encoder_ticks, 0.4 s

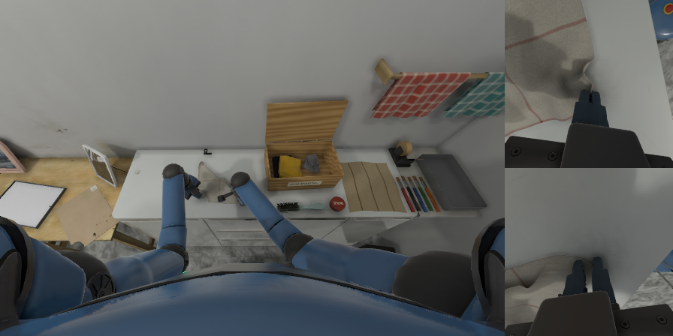R joints -36 16 70 0 -82 90, 455 55 13, 5 4 -100, -81 -58 -7, 13. L joints 12 7 84 10 -92 -133, 477 263 29, 3 -17 -98, -86 50 -11, 2. Torso joints 767. Base. Head 0 58. Camera 99 0 882, 53 0 -85, 0 -100 0
1641,2226,2849,2048,1113,3074,13,2189,2130,3004,2163,1004,537,2,767,0,0,2048,2049,2707

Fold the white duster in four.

1641,2226,2843,2048,1119,3075,7,2189,2131,3003,2163,1004,538,3,767,0,0,2048,2049,2707
